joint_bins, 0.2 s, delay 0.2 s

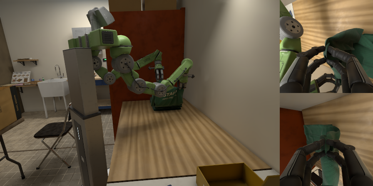R joints 15 30 30 68 157 142 -105, 664 -224 247, 35 43 -83, -52 -65 -55, 0, tips 19 -9 145, 18 6 144, -18 7 144, -18 -9 145. L joints -24 38 70 5 106 -162 -18, 505 -122 317, -32 -40 -86, 54 67 -51, 1, tips 18 8 144, 18 -10 145, -18 -7 144, -18 7 144. Torso joints 707. Base. Camera -421 -941 533, 63 74 -25, 75 -66 -5

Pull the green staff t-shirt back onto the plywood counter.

132 122 133 127 118 135 117 0 128 128 128 128 128 128 128 128 128 128 128 128 121 120 129 138 120 133 129 0 128 128 128 128 128 128 128 128 128 128 128 128 128 128 128 128
